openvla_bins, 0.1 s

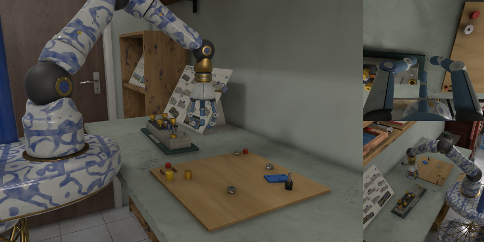R 73 11 1019, 0 97 24, -5 24 -97, 33, tips 0 -25 147, 21 12 147, -21 12 146. Base. Camera 351, -1 -97 -24

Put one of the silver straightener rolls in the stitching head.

143 135 119 128 132 129 60 128 128 128 128 128 128 128 128 128 128 128 128
